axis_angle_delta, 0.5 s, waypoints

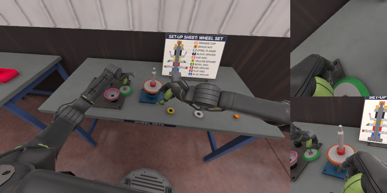R 441 7 964, -3 62 -79, 100 4 0, 29, tips 15 17 124, 15 77 126, 6 44 74, -10 40 66, -21 39 59. L 643 243 824, 0 0 -100, -100 -5 0, 29, tips 15 -16 124, 15 -77 125, 6 -43 74, -10 -40 66, -21 -39 59. Base. Camera 101 13 1343, 66 11 -74, 17 -99 0

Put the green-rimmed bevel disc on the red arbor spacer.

right thumb: 0.0 -0.1 0.0; index: 0.0 0.0 -0.1; middle: 0.0 0.0 -0.1; ring: 0.0 0.0 0.0; little: 0.0 0.0 0.0
left position: 0.8 -2.3 0.0; rotation: -0.02 -0.90 0.44 0.1; gripper: 2.9; thumb: 0.0 0.0 0.1; index: 0.0 0.0 0.0; middle: 0.0 0.0 0.0; ring: 0.0 0.0 0.0; little: 0.1 0.0 -0.1
base: 0.0 0.0 0.0
